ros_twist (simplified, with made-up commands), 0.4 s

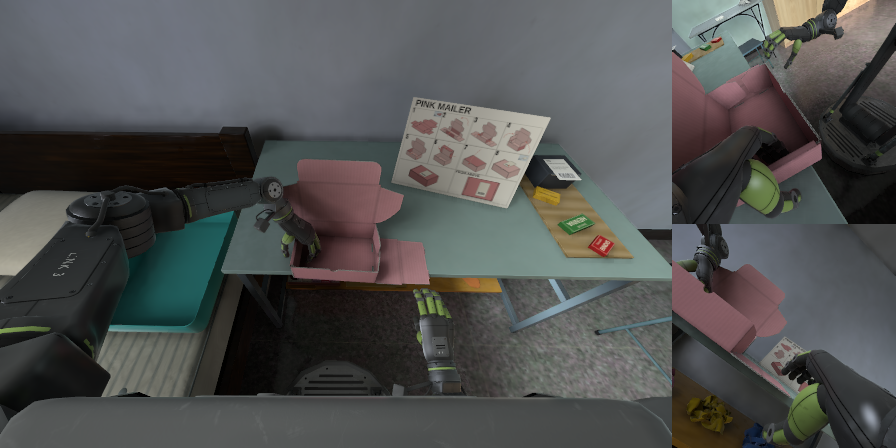R 309 -220 784, 82 0 -57, 57 3 82, 73, tips 15 3 124, 21 91 126, 4 91 125, -13 91 122, -27 91 108. L 453 115 807, -23 22 -95, 11 97 20, 50, tips 15 -16 124, 21 -78 126, 4 -84 125, -12 -84 121, -28 -80 110. Base. Head 0 53. Camera 94 0 1433, 61 0 -79, 0 -100 0

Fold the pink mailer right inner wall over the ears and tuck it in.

right_twist: {linear: {x: -0.030, y: -0.006, z: -0.172}, angular: {x: 0.05, y: -0.03, z: -0.27}}
right_gripper: {position: 0.074}
right_thumb: {thumb_x: 0.000, thumb_y: 0.000, thumb_z: 0.000}
right_index: {index_x: 0.000, index_y: 0.000, index_z: 0.000}
right_middle: {middle_x: 0.000, middle_y: 0.000, middle_z: 0.000}
right_ring: {ring_x: 0.000, ring_y: 0.000, ring_z: 0.000}
right_little: {little_x: 0.000, little_y: 0.000, little_z: 0.000}
left_twist: {linear: {x: 0.015, y: -0.016, z: 0.002}, angular: {x: 0.00, y: 0.00, z: 0.00}}
left_gripper: {position: 0.064}
left_thumb: {thumb_x: 0.000, thumb_y: 0.017, thumb_z: 0.000}
left_index: {index_x: 0.000, index_y: -0.016, index_z: 0.000}
left_middle: {middle_x: -0.001, middle_y: -0.001, middle_z: 0.000}
left_ring: {ring_x: 0.000, ring_y: -0.013, ring_z: -0.002}
left_little: {little_x: 0.002, little_y: -0.013, little_z: 0.000}
cmd_vel: {linear: {x: 0.000, y: 0.000}, angular: {z: 0.000}}
head: {pan: 0.00, tilt: 0.00}
